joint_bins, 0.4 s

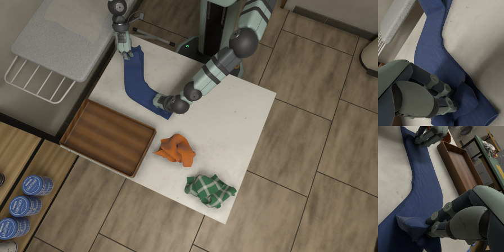R joints 120 67 49 132 38 21 -63, 437 -210 79, 5 3 -100, 89 46 6, 0, tips 10 34 106, 20 41 105, 3 43 106, -9 36 47. L joints 99 6 40 58 5 -47 -98, 564 5 18, 0 0 -100, 12 99 0, 0, tips 13 -31 106, 20 -42 106, 7 -42 107, -9 -36 47. Torso joints 710. Base. Camera 864 267 1065, -24 -12 -96, -41 91 -1

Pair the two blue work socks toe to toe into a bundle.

123 70 147 70 139 68 125 0 128 128 128 128 128 128 128 128 128 128 128 128 128 128 128 128 128 128 128 1 128 128 128 128 128 128 128 128 128 128 128 128 128 128 128 128
